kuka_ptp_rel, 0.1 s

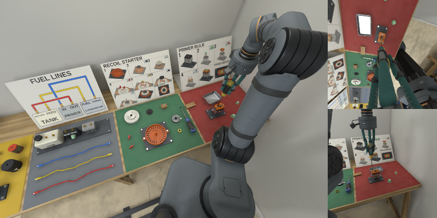R joints -8 6 14 99 -23 80 -25, 547 34 247, 0 0 -100, 8 -100 0, 32. Torso joints 831. Camera 6 192 772, 51 18 -84, 33 -94 0

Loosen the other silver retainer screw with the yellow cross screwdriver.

PTP_REL {A1 -1.62, A2 2.52, A3 0.21, A4 -0.31, A5 0.01, A6 0.21, A7 11.84}
GRIP(15.3)
